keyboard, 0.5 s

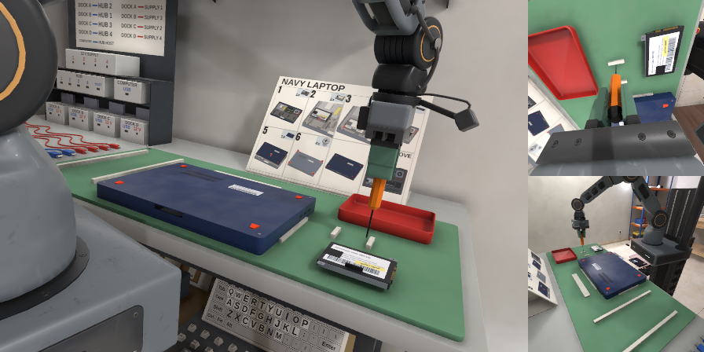R 202 118 543, 0 100 1, -47 1 -88, 18. Base. Camera 257, 3 27 96, 99 -12 0

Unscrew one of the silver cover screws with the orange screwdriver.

> a42 r42 w63 e53 x9
